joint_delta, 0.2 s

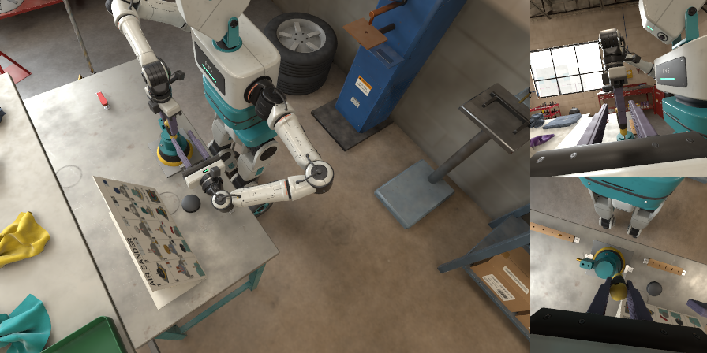R joints 123 2 -99 92 -57 82 78, 353 64 237, 0 0 -100, -14 99 0, 33. L joints 105 86 -118 113 5 65 -106, 354 177 307, -1 -100 6, -100 1 0, 48. Torso joints 395. Base. Camera 536 782 1203, -33 -34 -88, -82 57 8

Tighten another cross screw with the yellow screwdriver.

R536493459501539466762467 L500500500500500500500500 B500500500
